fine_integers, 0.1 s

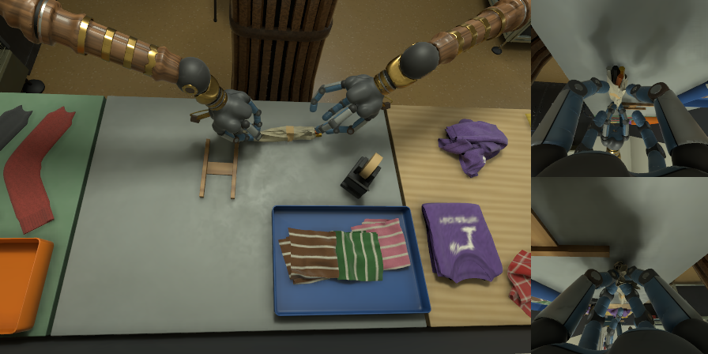R 370 -97 34, 0 51 -86, -70 61 36, 3, tips 0 -9 180, 13 4 180, -2 13 177, -15 2 179. L 347 122 82, 10 -60 -79, 61 67 -43, 61, tips 0 30 182, 38 0 182, 0 -50 179, -49 0 179. Base. Camera 824 -112 800, -37 7 -93, 1 100 7
37021,-9699,3389,-10784,26350,7185,264,0,-948,17966,1344,355,18044,-186,1275,17680,-1467,155,17944,34720,12186,8203,8366,25849,-8250,6060,0,3036,18240,3818,-11,18204,0,-4984,17862,-4949,39,17854,0,0,0

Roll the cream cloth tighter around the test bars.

37014,-9718,3405,-10778,26352,7179,0,0,1636,16176,-2445,41,15253,29,-1592,15597,2127,41,15349,34735,12178,8195,8362,25881,-8237,4910,0,1736,17840,3318,-11,18204,-1,-5030,17865,-5023,40,17843,9,15,-1
